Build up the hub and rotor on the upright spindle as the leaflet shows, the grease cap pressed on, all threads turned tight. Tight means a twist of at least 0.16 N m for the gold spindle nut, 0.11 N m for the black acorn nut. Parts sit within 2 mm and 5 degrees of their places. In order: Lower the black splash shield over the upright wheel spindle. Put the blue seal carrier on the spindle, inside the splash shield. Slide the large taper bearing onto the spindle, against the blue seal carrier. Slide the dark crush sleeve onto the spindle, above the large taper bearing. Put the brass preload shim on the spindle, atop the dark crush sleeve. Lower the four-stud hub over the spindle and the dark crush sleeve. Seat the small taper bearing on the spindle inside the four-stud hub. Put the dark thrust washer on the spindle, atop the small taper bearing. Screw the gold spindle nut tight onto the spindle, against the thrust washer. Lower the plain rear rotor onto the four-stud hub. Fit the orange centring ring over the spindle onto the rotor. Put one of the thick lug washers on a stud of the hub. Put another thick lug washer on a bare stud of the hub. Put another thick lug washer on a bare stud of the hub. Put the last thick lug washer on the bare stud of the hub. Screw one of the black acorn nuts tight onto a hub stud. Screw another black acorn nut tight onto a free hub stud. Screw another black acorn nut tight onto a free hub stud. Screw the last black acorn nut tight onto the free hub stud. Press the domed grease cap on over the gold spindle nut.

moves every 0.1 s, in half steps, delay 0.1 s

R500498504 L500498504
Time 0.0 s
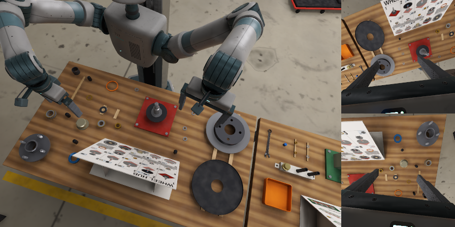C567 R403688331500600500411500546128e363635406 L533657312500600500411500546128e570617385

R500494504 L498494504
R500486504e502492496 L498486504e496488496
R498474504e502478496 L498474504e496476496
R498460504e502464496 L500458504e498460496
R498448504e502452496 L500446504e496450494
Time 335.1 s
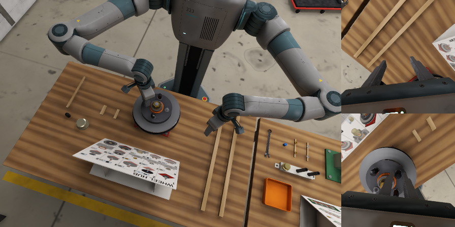C567 R481724358500600500439500579028e404655393 L563720322500600500420500440080e648651325

R501498502500350500500
R501498502500350500500
R501498502500352500500
R501498502500358500500
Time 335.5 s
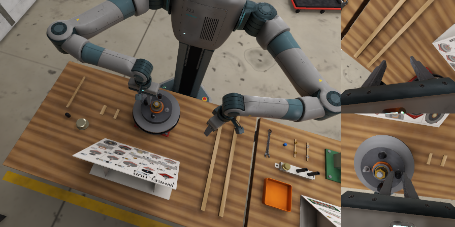C567 R481724358500600500402500521028e404653393 L563720322500600500420500440080e648651325

R501498502500396500500
R501498502500438500500
hold
R501498504500490500472
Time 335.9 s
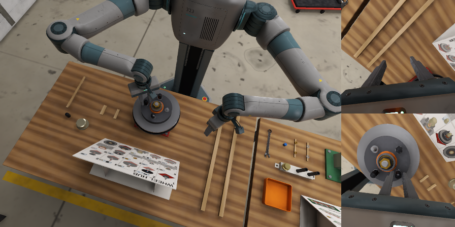C567 R481723357500600500409500458028e404653393 L563720322500600500420500440080e648651325

hold
hold
hold
R501498504500508500500
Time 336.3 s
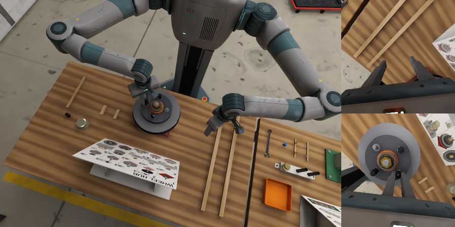C567 R481723357500600500410500456018e404653393 L563720321500600500420500440080e648651325

R501498504500546500500e503496497
R501498504500588500500
R501500504500624500500
R501500504500640500500
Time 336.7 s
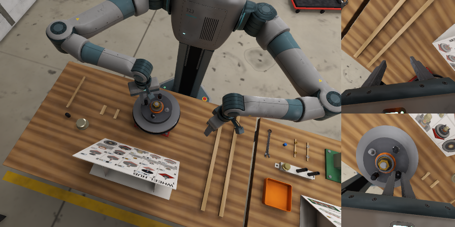C567 R481723357500600500402500481018e404652393 L563720322500600500420500440080e648651325

R501500504500648500500
R501500504500650500500e502510499
R501500504500650500500
R501500504500650500500
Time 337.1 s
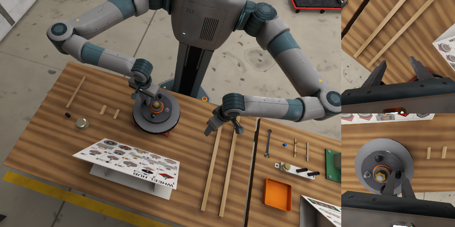C567 R481724357500600500417500556018e404654393 L563720322500600500420500440080e648651325

R501500504502650499500
R501500504502650499500e502512499
R501500504502650499500
R501500504500650500500
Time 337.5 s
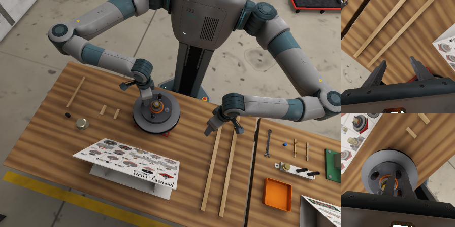C567 R481724358500600500493500600018e404656394 L563720322500600500420500440080e648651325

R501498504500650500500e500508500
R501498504500650500500
R502498501500650500500
R502498501500650500500
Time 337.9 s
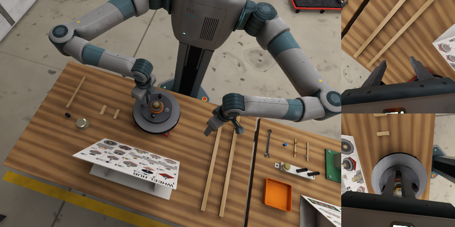C567 R481724358500600500567500574018e404657394 L563720322500600500420500440080e648651325

R501498502499650498500e501508502
R501498502499650498500
R501498502499650498500
R501498502500650500500
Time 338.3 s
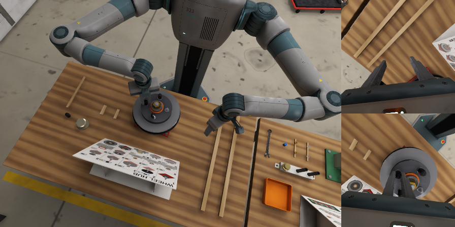C567 R481724358500600500600500503018e404659394 L563720322500600500420500440080e648651325

R501498502500650500500
R501498502500650500500e502512499
R501498502500650500500
R501498502500650500500
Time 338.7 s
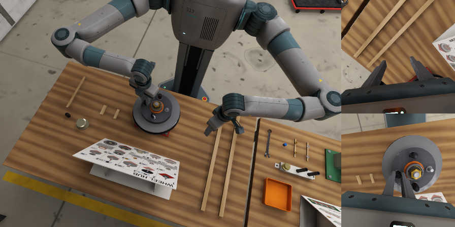C567 R481724358500600500572500430018e405661394 L563720322500600500420500440080e648651325

R501498502500650500500
R501498502500642500500e504510499
R501498502500606500500
hold
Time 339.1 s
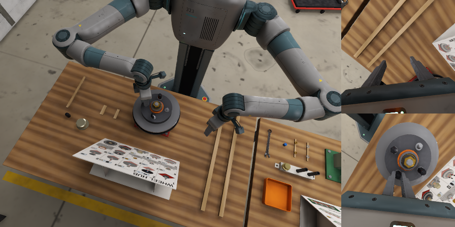C567 R481724358500600500505500400018e405663394 L563720322500600500420500440080e648651325

hold
hold
hold
hold
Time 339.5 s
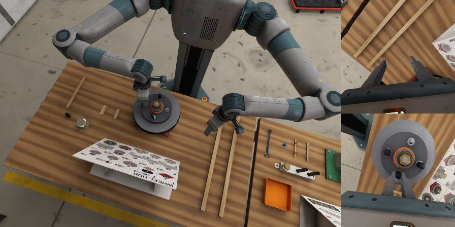C567 R481724358500600500493500400018e405663394 L563720322500600500420500440080e648651325

R501498502498500501510
hold
hold
hold
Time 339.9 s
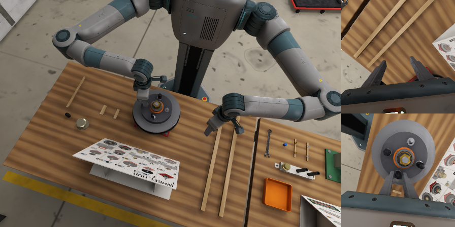C567 R481724358500600500493500400028e405663394 L563720322500600500420500440080e648651325

R501500502500492500500
R501500502500454500500
R501498502500410500500
R501498504500374500500
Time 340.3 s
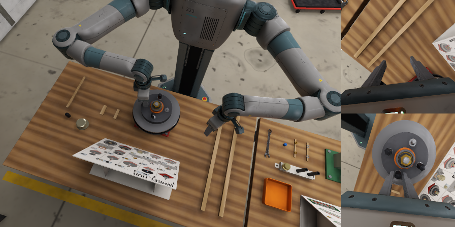C567 R481724357500600500512500401028e405663394 L563720322500600500420500440080e648651325

R499498504500354500500e496486501
R499498504500348500500
R501498502500346500500
R501498502500344500500
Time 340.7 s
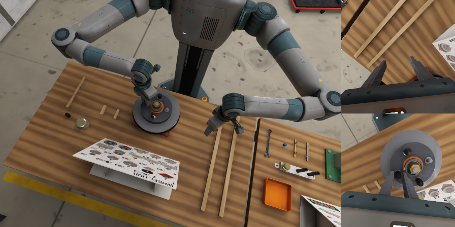C567 R481724358500600500579500439028e404661394 L563720322500600500420500440080e648651325

R501498502500344500500e499486498
R501498502500344500500
R501498502500344500500
R501498502500344500500
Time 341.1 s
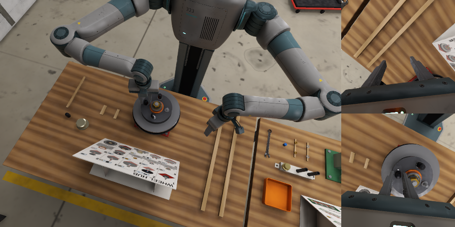C567 R481724358500600500600500507028e404659394 L563720322500600500420500440080e648651325

R501498502500344500500e498486499
R501498502500344500500
R501498502500344500500
R501498502500344500500
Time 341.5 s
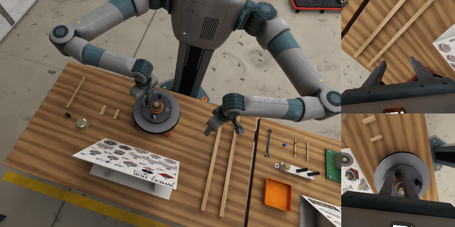C567 R481724358500600500561500579028e404657393 L563720322500600500420500440080e648651325

R501498502500344500500
R499498502500346500500e498490501
R499498502500346500500
R501498502500344500500
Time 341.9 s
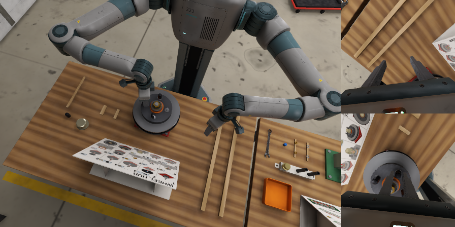C567 R481724358500600500472500596028e404655393 L563720322500600500420500440080e648651325

R501498502500352500500
R501498502500390500500
hold
hold
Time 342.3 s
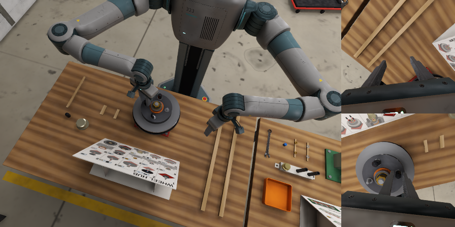C567 R481724358500600500421500562028e404655393 L563720322500600500420500440080e648651325

R501498504500490500472
hold
hold
hold
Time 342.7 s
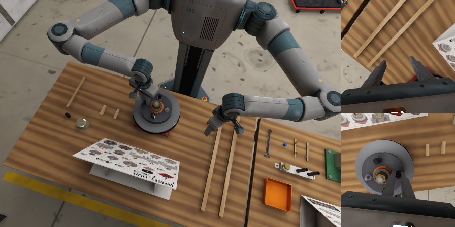C567 R481724358500600500417500556018e404655393 L563720322500600500420500440080e648651325

R501498502500508500500
R501498502500546500500e503498497
R501498502500592500500
R501498502500628500500
R501498502500646500500e500508500
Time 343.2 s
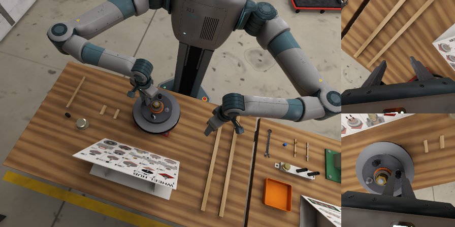C567 R481724358500600500435500576018e404655393 L563720322500600500420500440080e648651325

R501498502500652500500
R501498502500654500500
R501498502500656500500e500508500
R501498502500656500500
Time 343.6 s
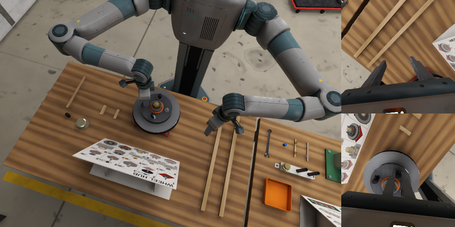C567 R481724358500600500500500600018e404656393 L563720322500600500420500440080e648651325

R501498502500656500500
R501498502500656500500
R501498502500656500500e502510499
R501498502500656500500
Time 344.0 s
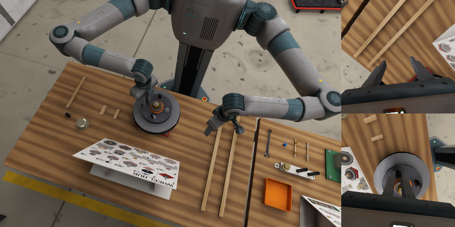C567 R481724358500600500581500558018e404658394 L563720322500600500420500440080e648651325

R501498502500656500500
R501498502500656500500
R501498502500656500500e499512502
R501498502500654500500
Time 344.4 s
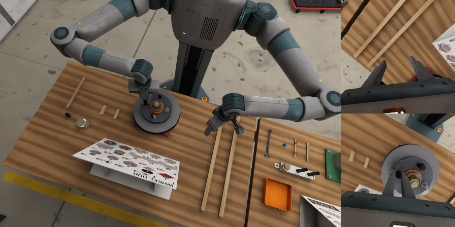C567 R481724358500600500598500479018e404660394 L563720322500600500420500440080e648651325

R501498502500652500500
R501498502500642500500
R501498502500602500500
R501498502500560500500
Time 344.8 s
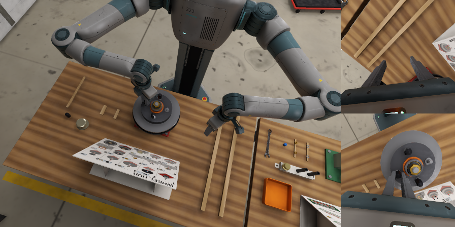C567 R481724358500600500560500420018e405661394 L563720322500600500420500440080e648651325

hold
hold
hold
hold
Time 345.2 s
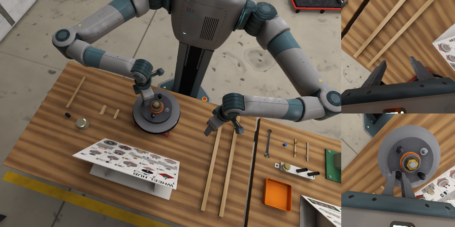C567 R481724358500600500539500408018e405662394 L563720322500600500420500440080e648651325

R501498502498504501510
hold
hold
R501498504500502500500
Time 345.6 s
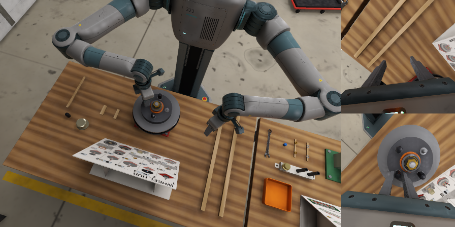C567 R481724357500600500538500407028e405662394 L563720322500600500420500440080e648651325

R501496504
R501486504e498488499
R501472502e499478496
R501456502
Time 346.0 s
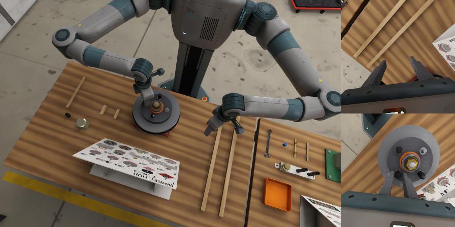C567 R481722358500600500537500407028e405661394 L563720322500600500420500440080e648651325

R494446502 L504498501
R465448500500496500500 L527498494
R426458497500486500500 L553498489
R392480494500464500500 L572498483
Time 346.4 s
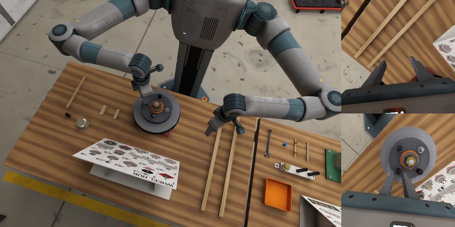C567 R477715357500600500539500408028e402656397 L566720320500600500420500440080e651651326

R372504496500442500506 L578498481
R363524497500424500500 L570498483
R359536496500416500500 L558498485
R358542494500410500500e459504594 L539498491
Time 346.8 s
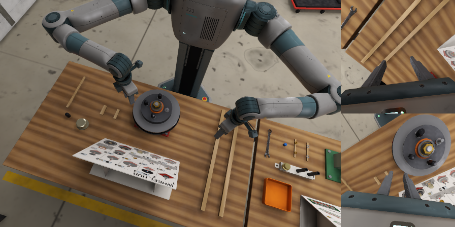C567 R457717356501600500568500427034e393656413 L577720318500600500420500440080e661651332

R358544494499410502500
R360546493498410501500 L510498499
R361546495499410502500
R360546493498408501500
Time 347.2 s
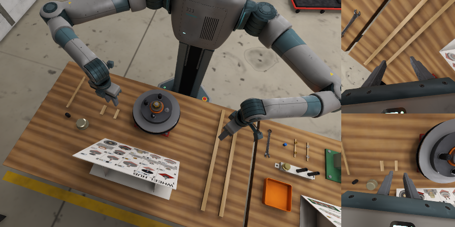C567 R435724355501600500594499467034e388657426 L580720317500600500420500440080e664651334

R363546495499408502500
R363546495499408502500
R363546495499410502500
R361546495499410502500
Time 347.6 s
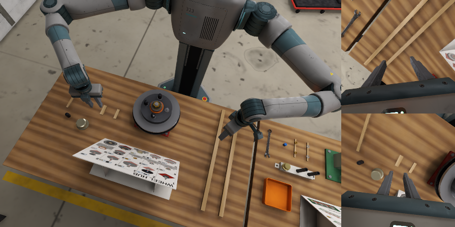C567 R416731354501600500600499509034e386658433 L580719317500600500420500440080e664651334

R360546493498410501500
R360546493498410501500e499504504
R363546495499410502500
R371542494499410502500
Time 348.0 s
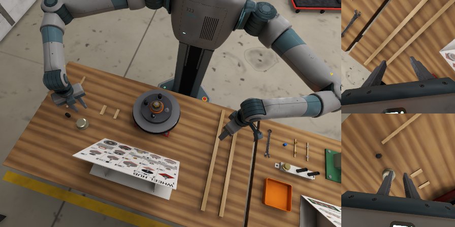C567 R394738353501600500584499554034e385659437 L580719317500600500420500440080e664651334

R386536494499408502500
R405530495499408502500
R426522497499414502500
R453514497499436502500
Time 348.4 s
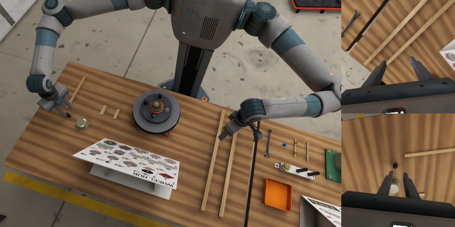C567 R376745352501600500549500587034e386660436 L580719317500600500420500440080e664651334

hold
hold
R499498502
hold
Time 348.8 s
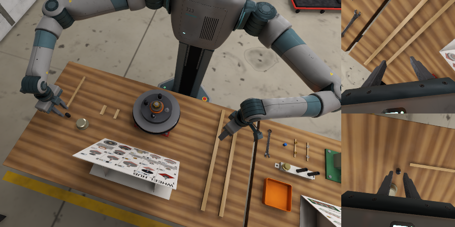C567 R371746351500600500529500596034e386661434 L580719317500600500420500440080e664651334

hold
R502520501500502500500
R504540501500506500500
R504554501500508500500
R504550501500508500500
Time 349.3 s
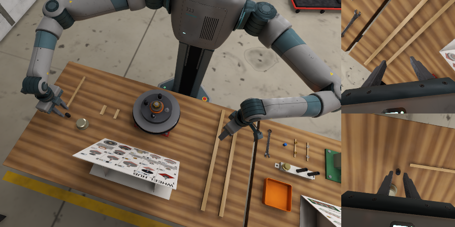C567 R371749352500600500529500596034e386662434 L580719317500600500420500440080e664651334

R504542501
R504530501
R502518501
hold
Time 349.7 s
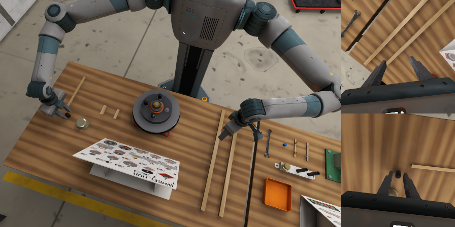C567 R372757351500600500533500594034e387666432 L580719317500600500420500440080e664651334

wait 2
R502498501
hold
R502498501500500500466
hold
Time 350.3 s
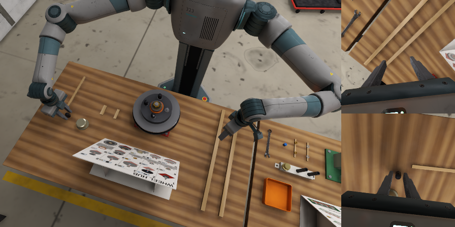C567 R372758351500600500533500594034e387666432 L580719317500600500420500440080e664651334

hold
hold
R503492503
R511468503500498500500
R523440501500492500500
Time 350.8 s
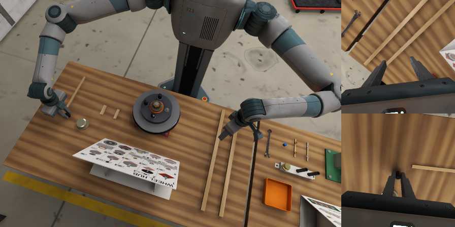C567 R372757352500600500533500594018e387666433 L580720317500600500420500440080e664651334

R552414499500470500500
R582402501500446500500
R609404501500426500500e493460504
R626412502500418500500
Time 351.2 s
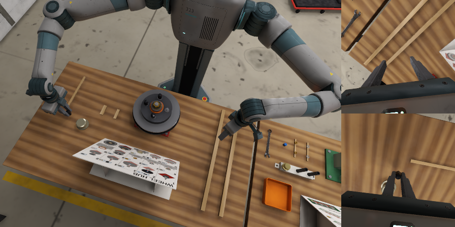C567 R380745351500600500516500599018e386660436 L580719317500600500420500440080e664651334

R638426501502414499500
R646436501502412499500
R651444501502410499500
R652448501502410499500
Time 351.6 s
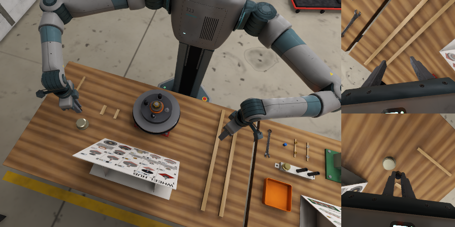C567 R401734351499600500470500596018e385656434 L580719317500600500420500440080e664651334

R653450503502412499500
R652450501501412498500
R652450501501412498500e521484429
R652452501501412498500
